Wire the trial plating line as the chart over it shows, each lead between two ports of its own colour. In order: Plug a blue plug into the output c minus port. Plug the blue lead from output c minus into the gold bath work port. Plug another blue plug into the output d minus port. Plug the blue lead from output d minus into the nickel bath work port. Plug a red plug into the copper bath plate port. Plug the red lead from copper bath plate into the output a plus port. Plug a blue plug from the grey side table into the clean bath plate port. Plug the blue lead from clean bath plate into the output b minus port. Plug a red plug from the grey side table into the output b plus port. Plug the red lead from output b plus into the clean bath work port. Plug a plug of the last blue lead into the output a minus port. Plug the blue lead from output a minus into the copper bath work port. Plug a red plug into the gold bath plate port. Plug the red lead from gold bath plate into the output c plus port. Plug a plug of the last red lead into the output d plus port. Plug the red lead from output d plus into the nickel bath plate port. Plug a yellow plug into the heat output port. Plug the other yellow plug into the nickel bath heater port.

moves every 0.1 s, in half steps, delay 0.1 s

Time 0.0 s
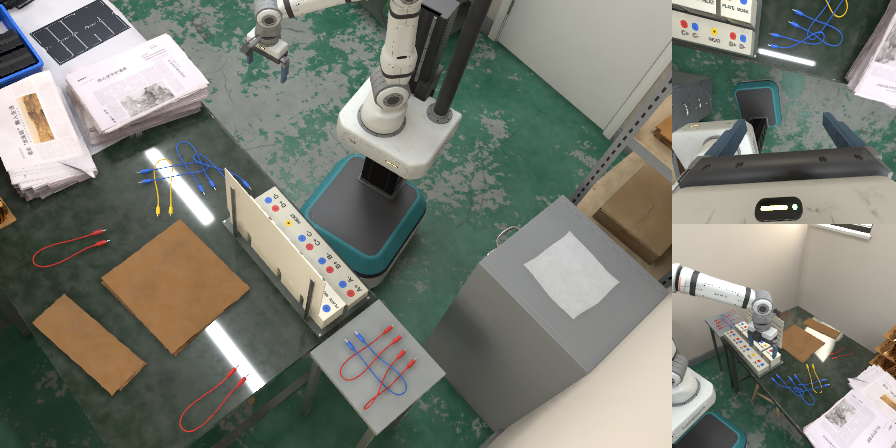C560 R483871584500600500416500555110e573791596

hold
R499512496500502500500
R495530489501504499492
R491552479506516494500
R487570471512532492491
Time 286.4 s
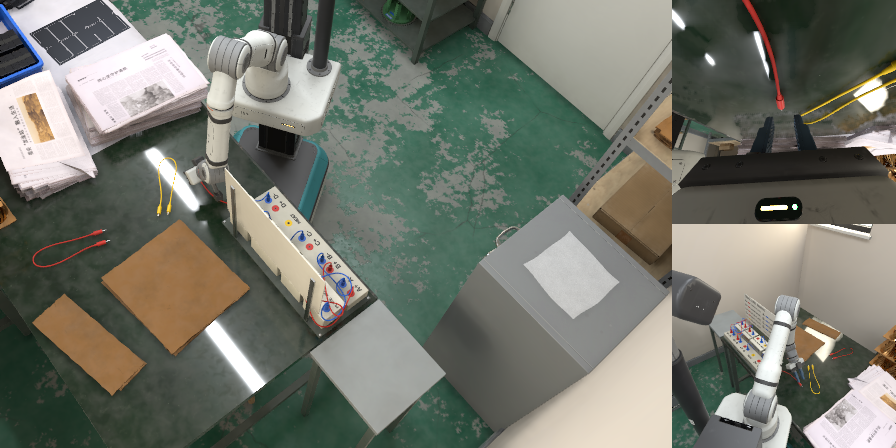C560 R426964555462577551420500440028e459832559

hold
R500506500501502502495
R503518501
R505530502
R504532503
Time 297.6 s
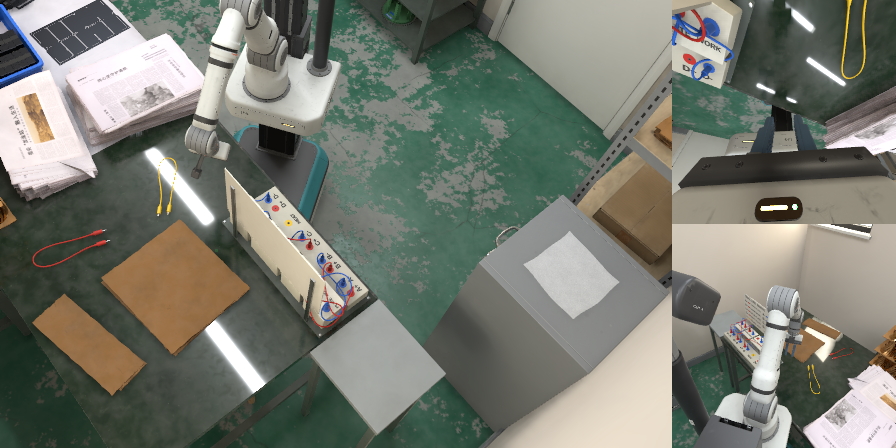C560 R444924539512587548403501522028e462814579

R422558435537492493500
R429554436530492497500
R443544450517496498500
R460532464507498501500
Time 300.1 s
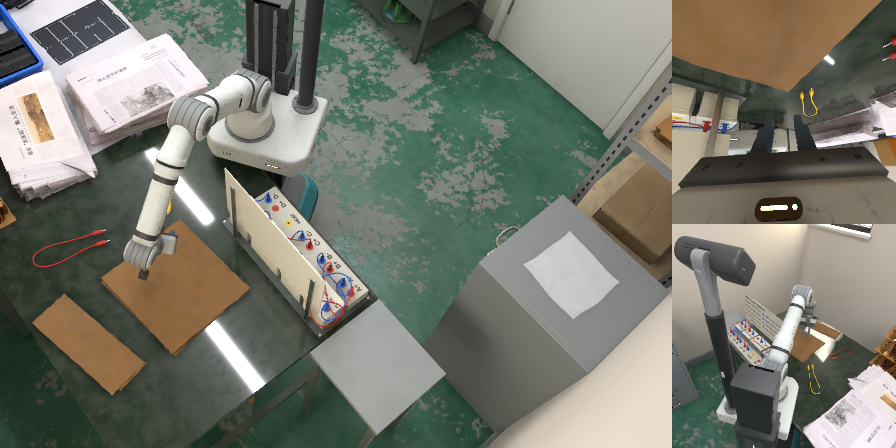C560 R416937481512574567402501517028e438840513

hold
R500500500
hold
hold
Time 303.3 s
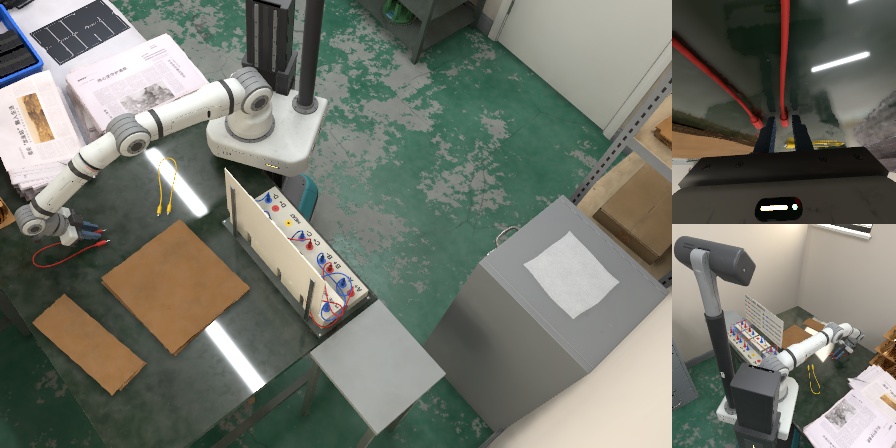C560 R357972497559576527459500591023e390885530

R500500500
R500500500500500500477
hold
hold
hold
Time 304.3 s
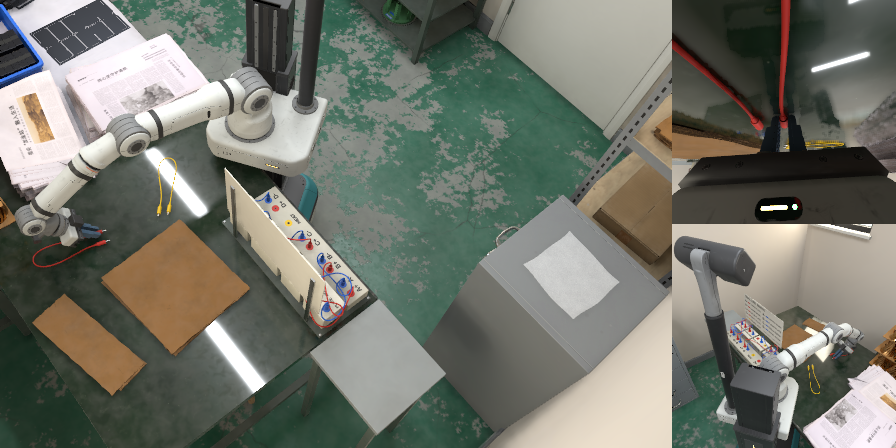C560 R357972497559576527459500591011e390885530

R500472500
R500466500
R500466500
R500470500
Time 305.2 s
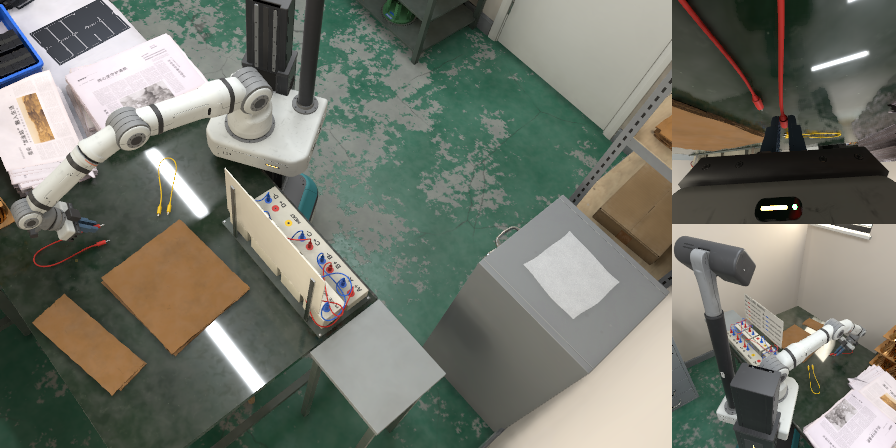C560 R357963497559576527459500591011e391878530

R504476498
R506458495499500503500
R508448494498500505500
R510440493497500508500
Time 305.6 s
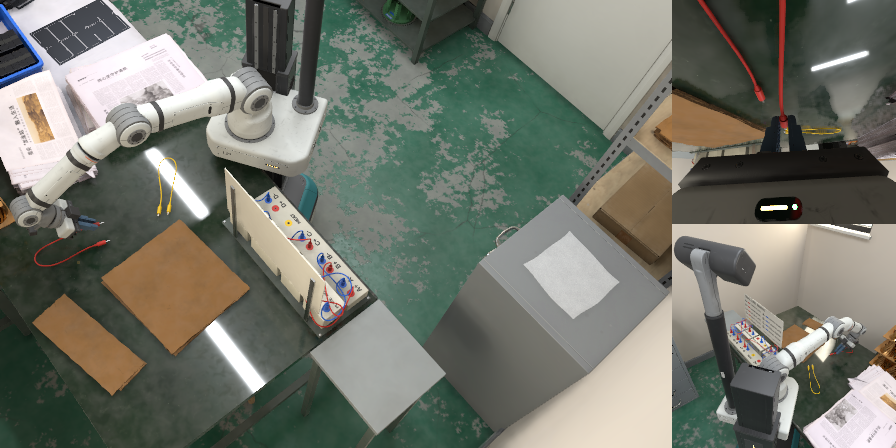C560 R358956496557577526459500591011e392871531

R510438493495502509500
R512428492494502512500
R514414491494500512500
R514398489494500514500
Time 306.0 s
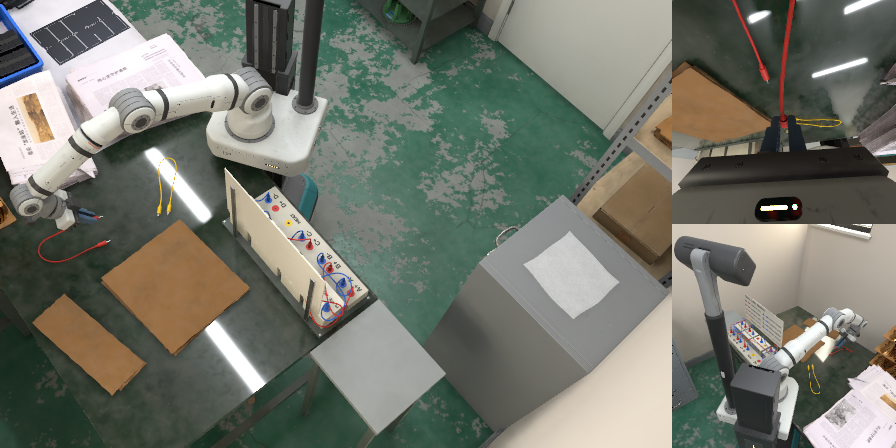C560 R360941494552583523459500591011e398856533

R516386488494502516500
R516378488492502520500
R515378490490502520500
R514384491490502520500
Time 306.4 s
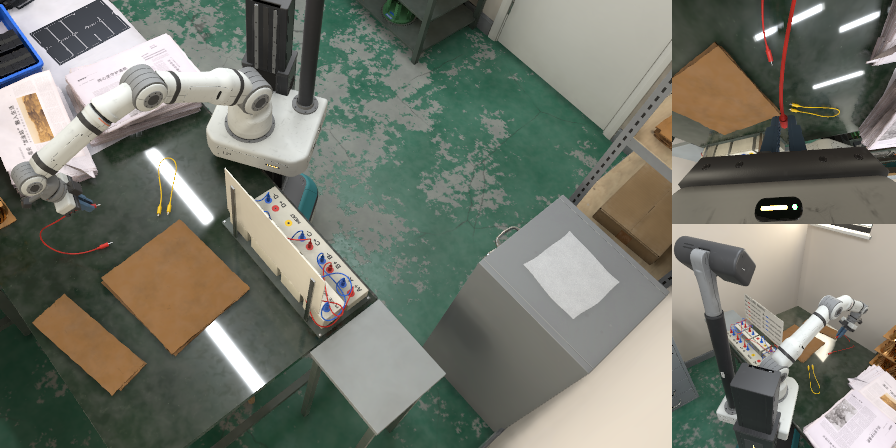C560 R363917492540590517460500592011e409836538

R510390493492502520500
R510398493493502519500
R508404494495502518500
R505410493494502516500
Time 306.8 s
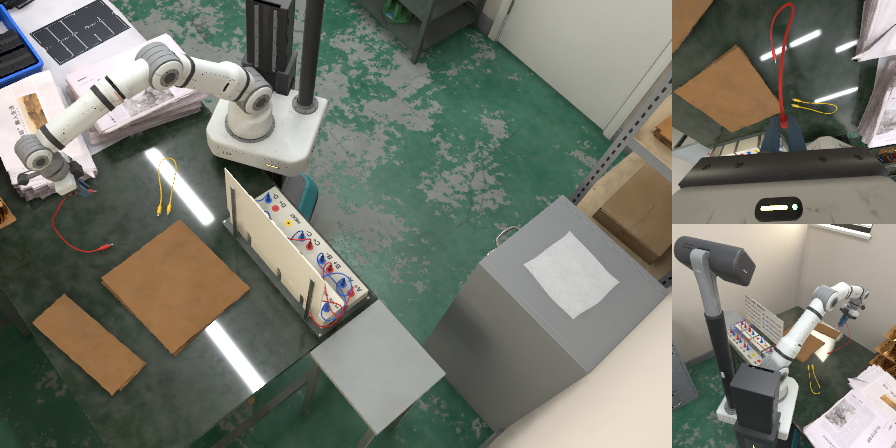C560 R365896491528595512462500592011e419824543

R504410494493502517500
R504416498493500517500
R503422501494500514500
R508428503495502513500
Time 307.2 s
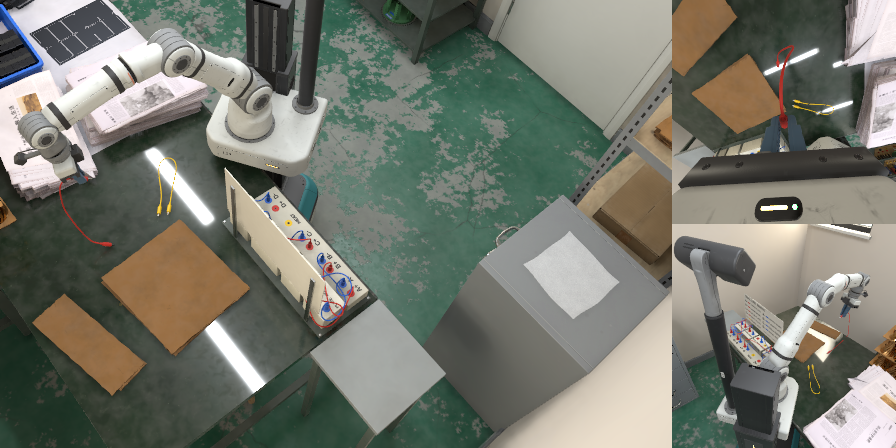C560 R366879490517598507462500593011e426817548

R515434508495502513500
R531446523494502516500
R542460533494500516500
R549470536494502516500
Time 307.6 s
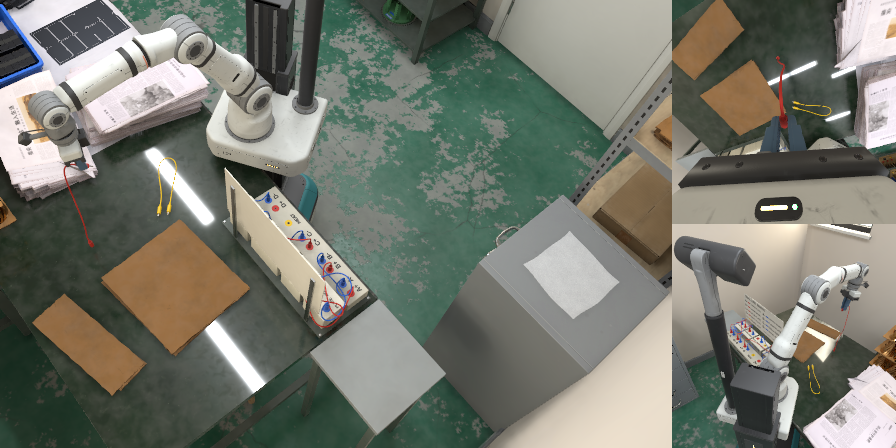C560 R371868494506600503464500593011e436809556

R550472536494502516500
R558468541493502519500
R566466548492500520500
R579476557493500519500
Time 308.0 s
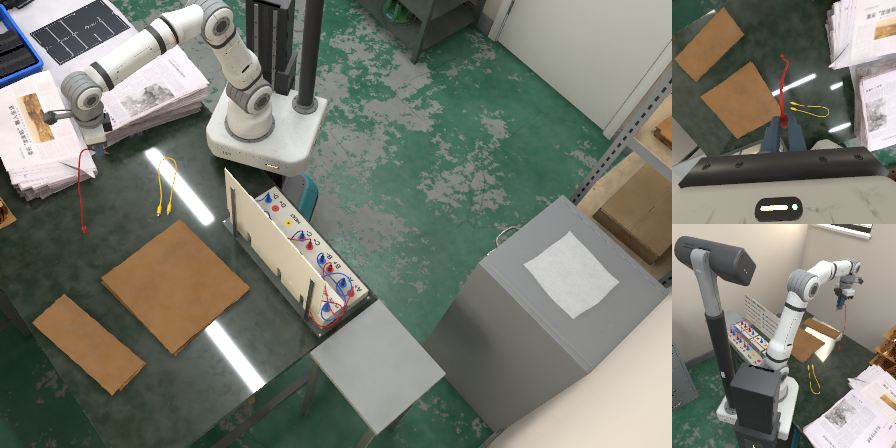C560 R383861502493600498465500594011e452801570

R587490565494502516500
R585498561495502513500
R575500555494502512500
R562502546496502511500
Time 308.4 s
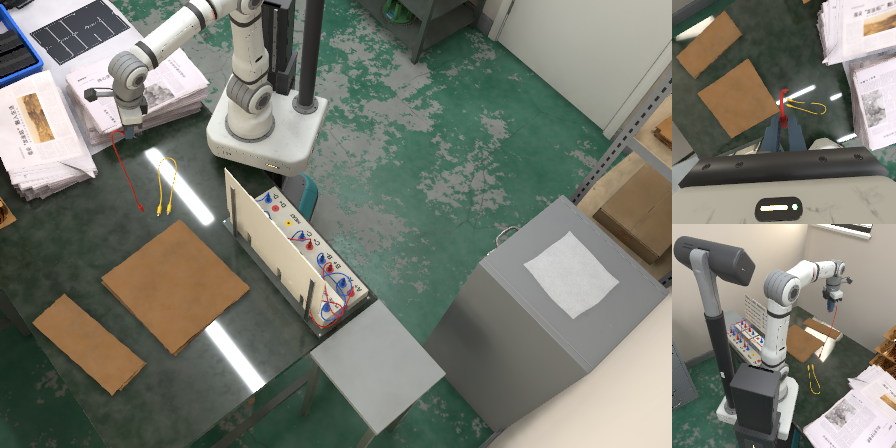C560 R399860514482598493466500594011e471797589

R554502538498500510500
R548500535497500508500
R544500532498500505500
R535500527
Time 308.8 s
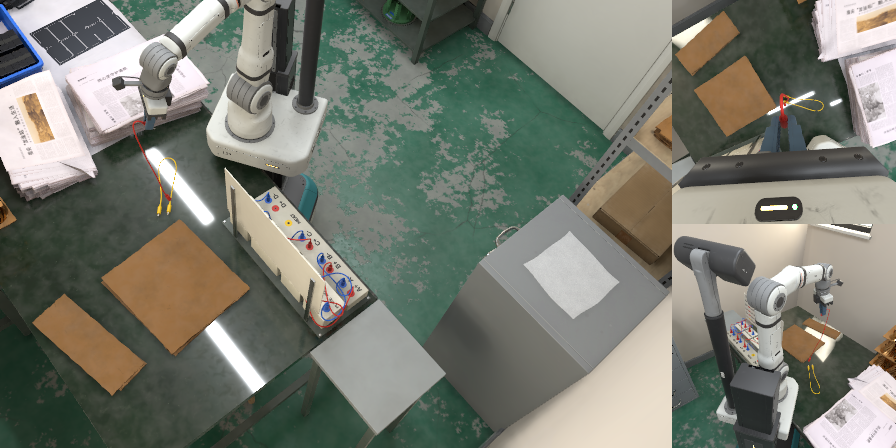C560 R410861522476597491466500594011e480799601

R525500519501500502500
R513500509
hold
hold
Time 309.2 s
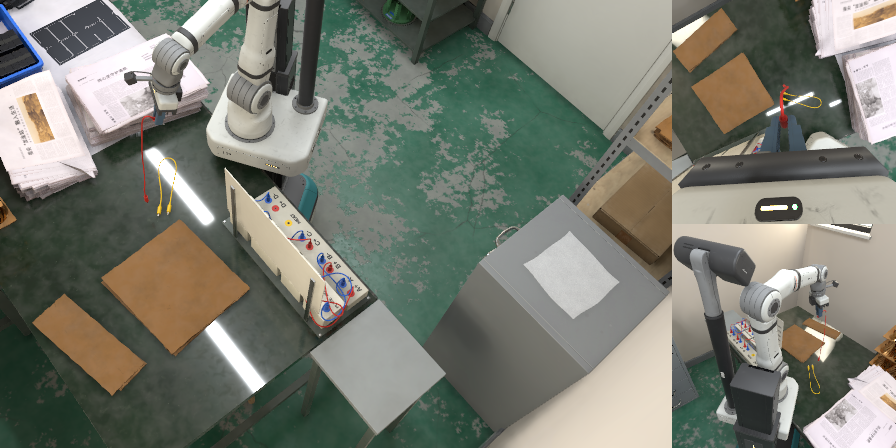C560 R413861525475597492466499594011e483800605

hold
hold
R500498500
hold
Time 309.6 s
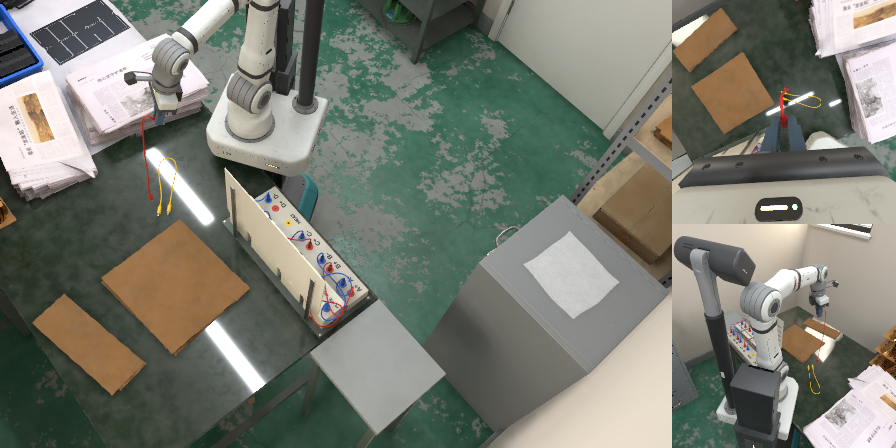C560 R413860525476597492466499594011e483800605

hold
hold
hold
hold
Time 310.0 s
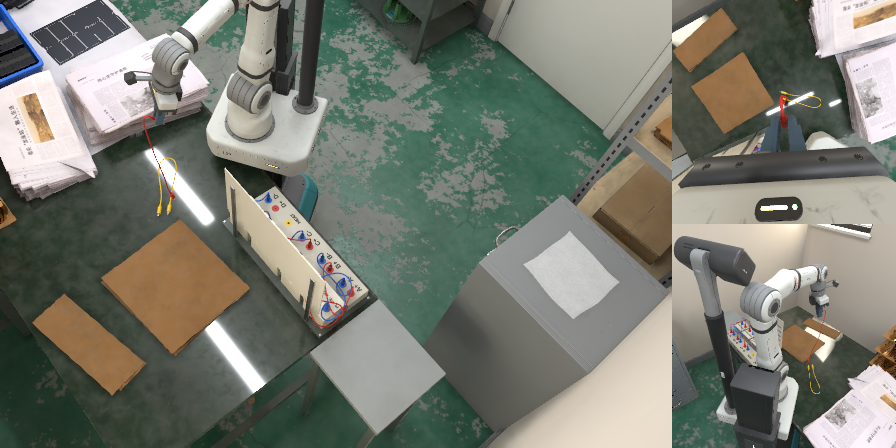C560 R413860525476597492466499594011e483800605

hold
hold
hold
hold
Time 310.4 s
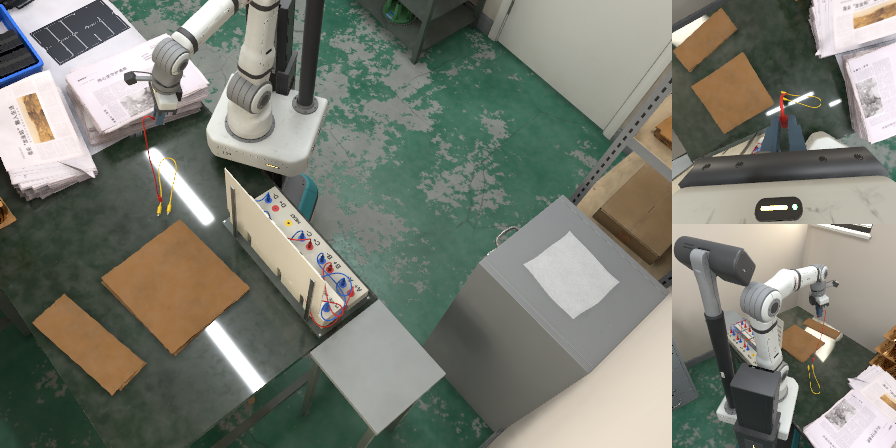C560 R413860525476597492466499594011e483800605

hold
hold
hold
hold
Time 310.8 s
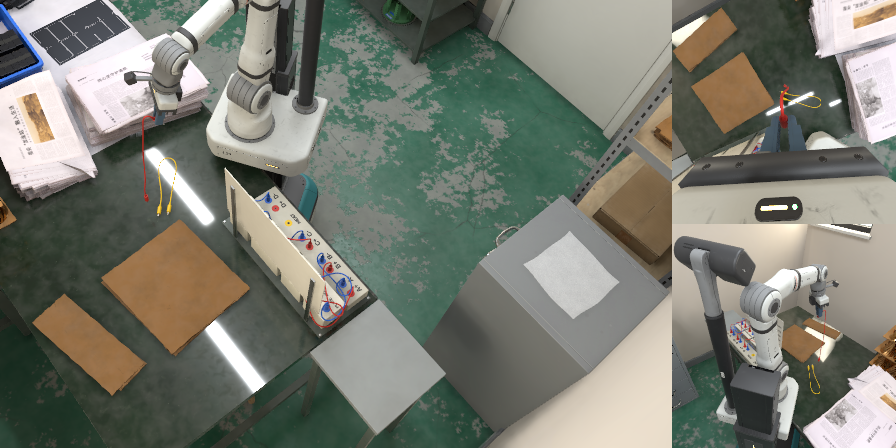C560 R413860525476597492466499594011e483800605

hold
hold
hold
hold
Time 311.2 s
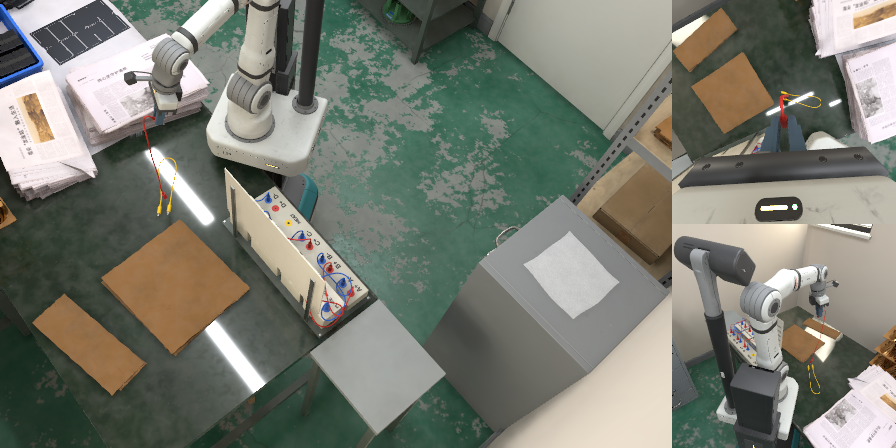C560 R413860525476597492466499594011e483800605

hold
B497500500
B488500500
B477500500
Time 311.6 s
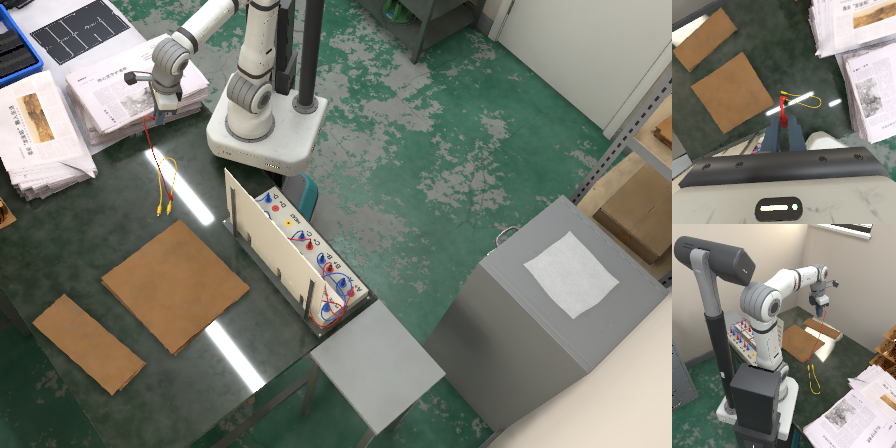C560 R413861526476597492466499594011e483800607

R501498506498500501500 B468500500
B460500500
R500500500 B453500500
B449500500
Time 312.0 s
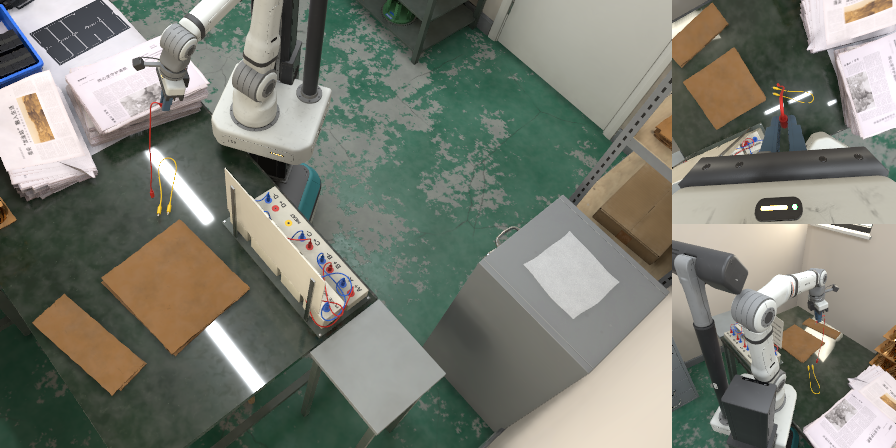C560 R418861541475597492466500594011e487800622

B449500500
B451500500
B455500500
B462500500
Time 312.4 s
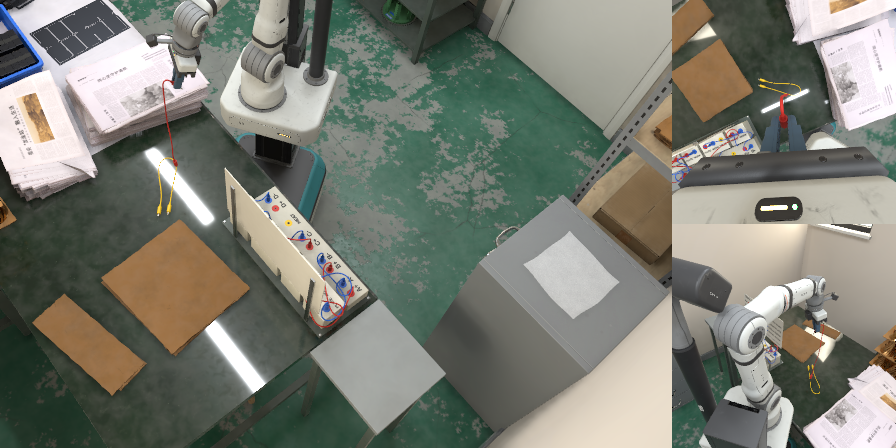C560 R423860561475597491466500594011e492800641

B472500501
B483500501
hold
hold
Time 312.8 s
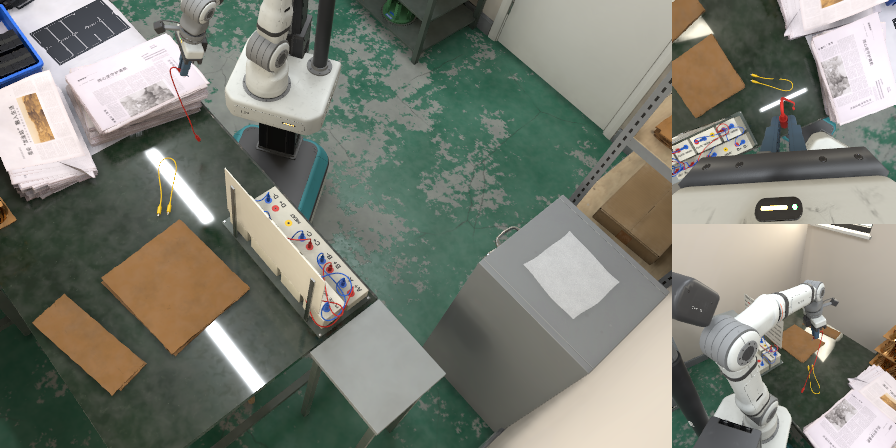C560 R425860569475597491466500594011e495800649

hold
B500500500
hold
hold
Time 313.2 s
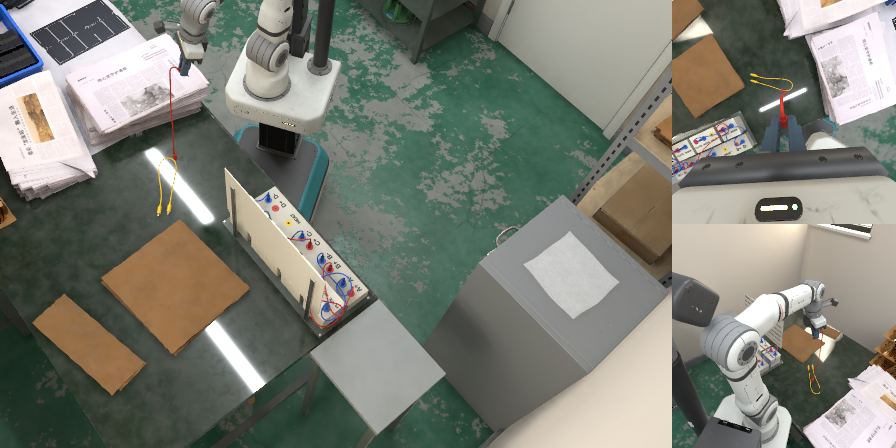C560 R425860569475597491466500594011e495800649

hold
hold
hold
hold
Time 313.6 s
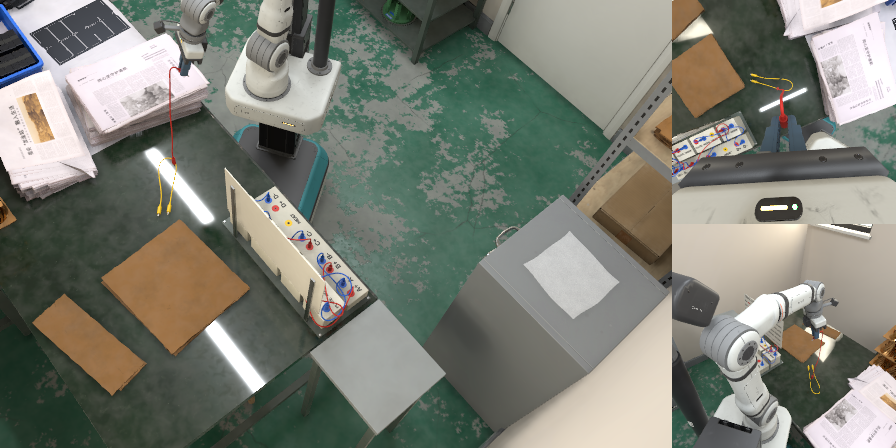C560 R425860568475597491466500594011e495800649

hold
hold
hold
hold
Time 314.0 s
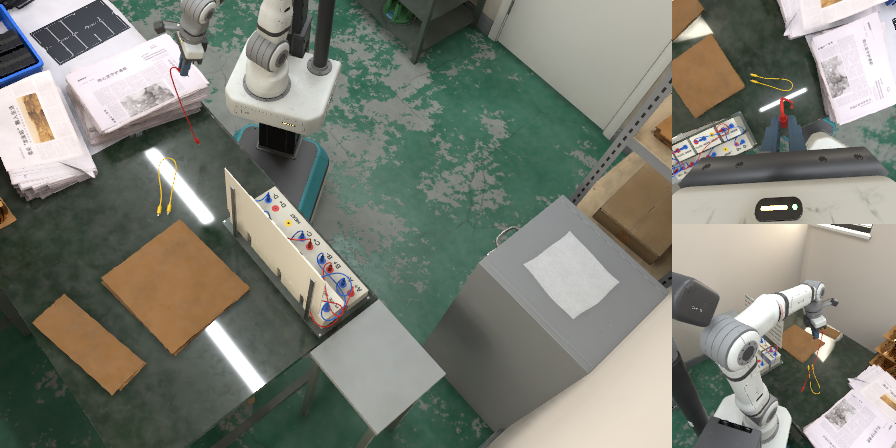C560 R425860568475597491466500594011e495800649

hold
hold
hold
hold
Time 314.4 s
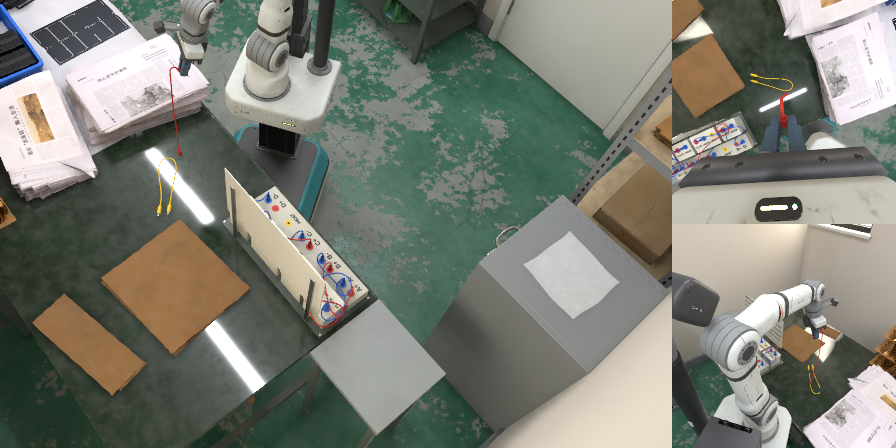C560 R425860568475597491466500594011e495800649

R501506502500502500500
R504516505501504497500
R506524504500508496500
R506528504502512495500
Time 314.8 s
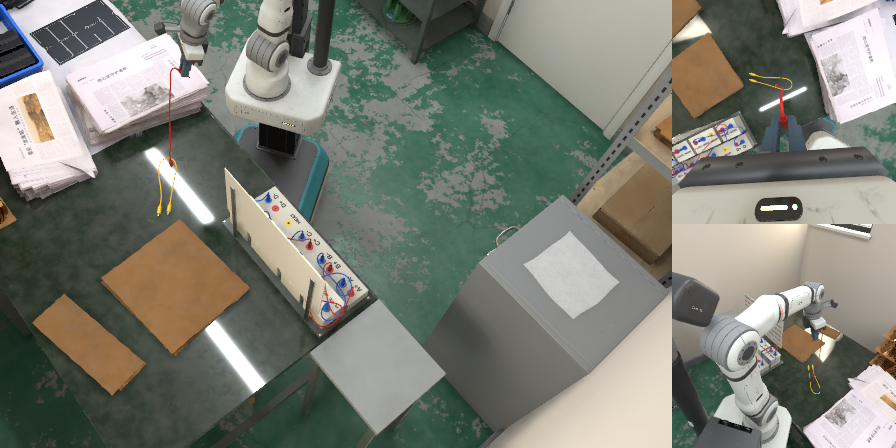C560 R426863569477597492469500595011e494800649

R506526504502512495500
R504522503
R504518503501504497500
R504518505501506497500
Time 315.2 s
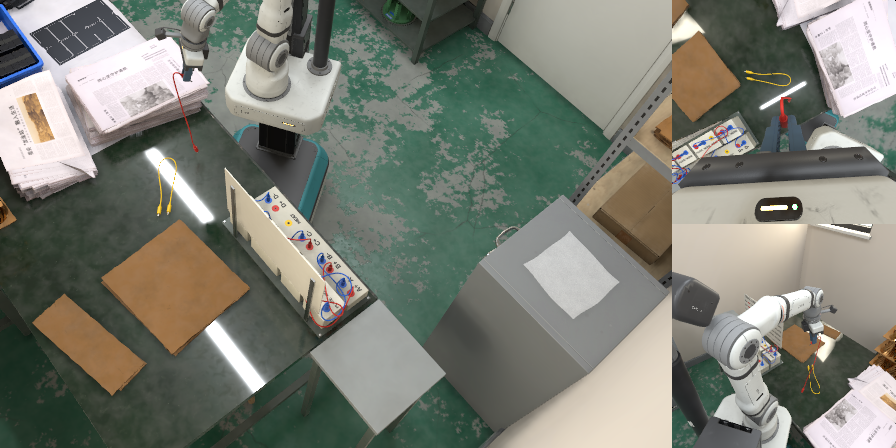C560 R426868570479598495475500597010e494799648

R506524504500510496500
R506528504501512493500
R506526504502510495500
R504520503501508497500
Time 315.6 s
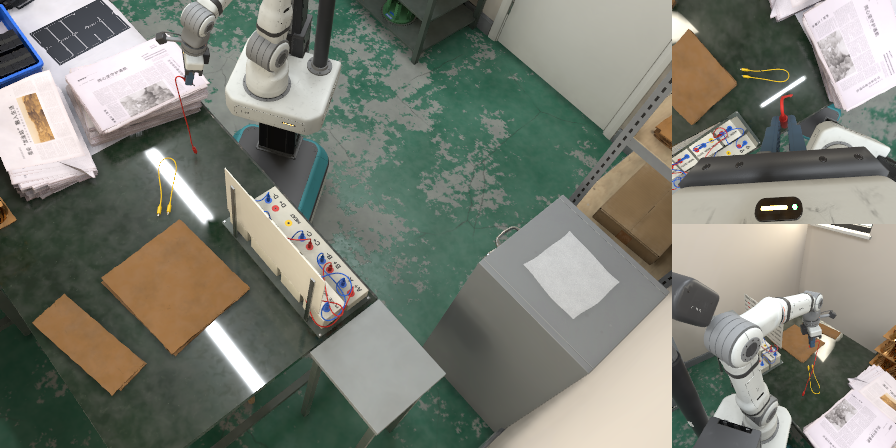C560 R428873570482598497482500598010e493799646

hold
hold
hold
R500500500
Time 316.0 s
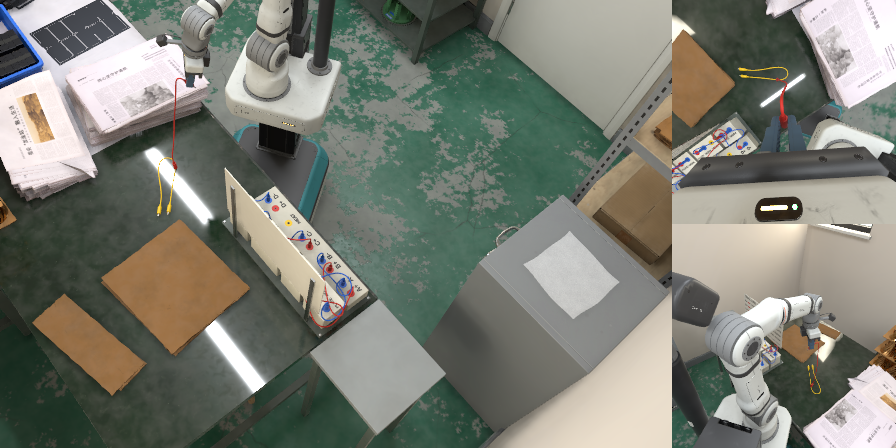C560 R428875571483598497483500599010e493799646

hold
hold
hold
hold
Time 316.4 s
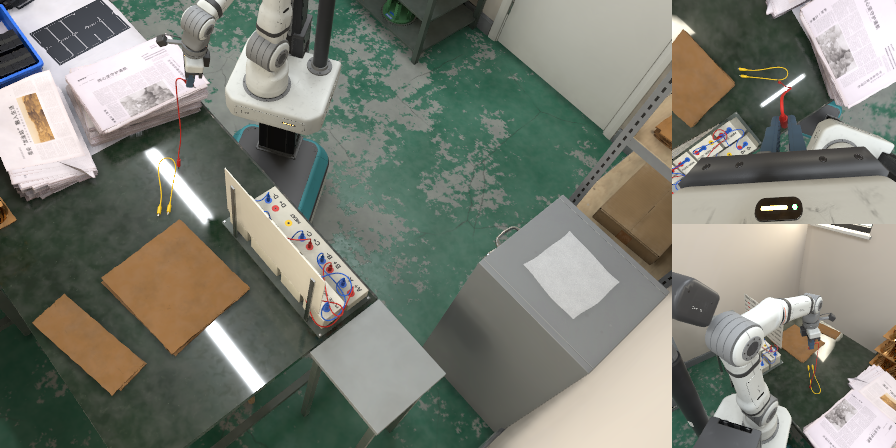C560 R428875571482598497483500599010e493799646

hold
R517502490
R539504475
R566510457499496507500
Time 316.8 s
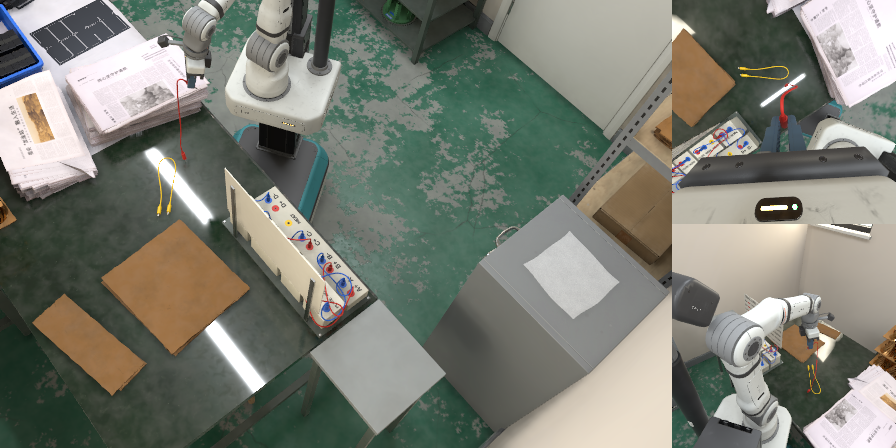C560 R431875568482598497483500599010e492799647

R584516444497492512500
R594526437495490518500
R596534436494488520500
R595544434493488521500
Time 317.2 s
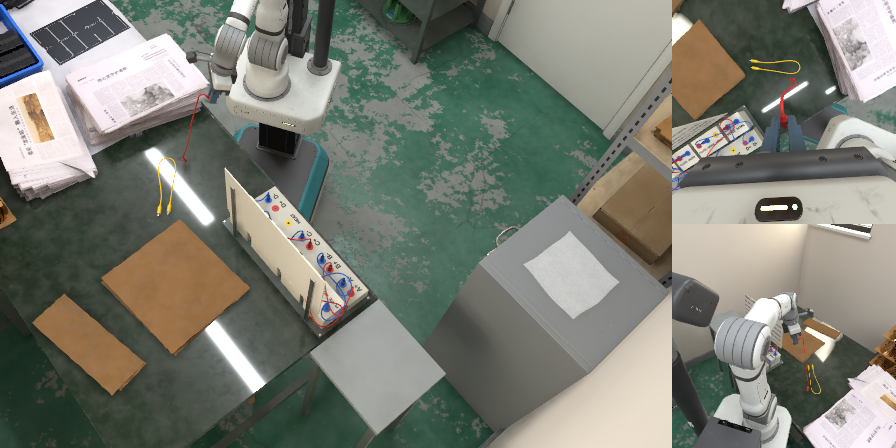C560 R450880557470595494477499597010e486799648

R594550437493488521500
R590558439493488521500
R587568440493486521500
R581574443491486522500
